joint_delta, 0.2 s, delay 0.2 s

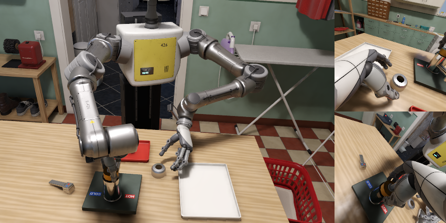R joints 93 44 -119 34 -49 113 -2, 672 -348 133, 0 1 -100, -100 -4 0, 49, tips 13 19 134, 27 83 136, 7 84 136, -11 47 61. L joints 75 35 -79 108 -154 58 -46, 598 -111 56, 13 -69 -71, -98 -18 0, 79, tips 11 -4 134, 25 -98 136, 7 -99 135, -11 -44 72. Torso joints 664. Base. Camera 1333 -454 773, -78 35 -52, 37 93 6

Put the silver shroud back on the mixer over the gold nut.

R610530439748296344169508t499496500i499503500m500503500r500497509 L500500500500499500500499t500500500i500500500m501500500r500500500 B500500500
